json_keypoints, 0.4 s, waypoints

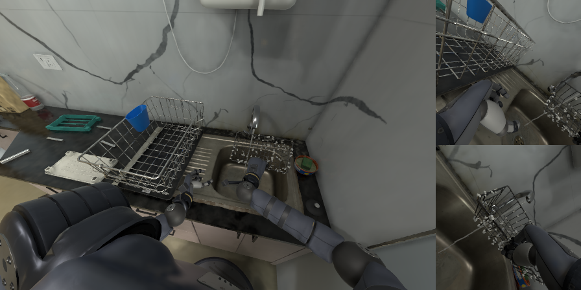R 580 84 258, 63 -21 -75, 77 33 55, 0, tips 14 49 123, 21 46 124, 4 53 125, -12 47 120, -28 49 109. L 408 274 259, 85 -39 -36, -39 -92 7, 35, tips 15 -12 125, 15 -82 126, 6 -44 74, -10 -40 66, -22 -39 60. Base. Head 30 46. Camera 120 41 845, 60 35 -72, 51 -86 0
{"right": {"points": [505.2, 109.1, 348.4, 572.6, 80.8, 252.7, 588.0, 87.3, 263.7], "thumb": [13.7, 48.9, 122.8], "index": [21.2, 46.1, 124.2], "middle": [4.0, 53.4, 125.1], "ring": [-12.3, 46.6, 120.1], "little": [-28.1, 49.3, 109.1]}, "left": {"points": [306.3, 321.0, 302.4, 397.1, 248.9, 261.1, 418.8, 299.5, 257.2], "thumb": [15.3, -12.4, 124.6], "index": [15.2, -81.6, 125.5], "middle": [6.1, -43.7, 74.3], "ring": [-10.1, -40.0, 66.1], "little": [-21.6, -39.1, 60.0]}, "base": [0.0, 0.0, 0.000], "head": [0.532, 0.800]}

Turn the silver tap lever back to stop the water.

{"right": {"points": [504.1, 117.6, 347.1, 573.3, 97.6, 250.5, 588.1, 105.0, 261.7], "thumb": [16.0, 58.4, 119.1], "index": [20.2, 42.1, 122.6], "middle": [4.2, 49.3, 123.1], "ring": [-11.9, 45.3, 119.9], "little": [-28.2, 49.8, 109.3]}, "left": {"points": [306.1, 321.0, 302.5, 397.2, 249.2, 261.4, 418.6, 299.7, 257.5], "thumb": [15.4, -12.3, 124.6], "index": [15.4, -81.6, 125.8], "middle": [6.1, -43.2, 74.3], "ring": [-10.2, -40.4, 66.0], "little": [-21.4, -39.4, 59.8]}, "head": [0.529, 0.799]}
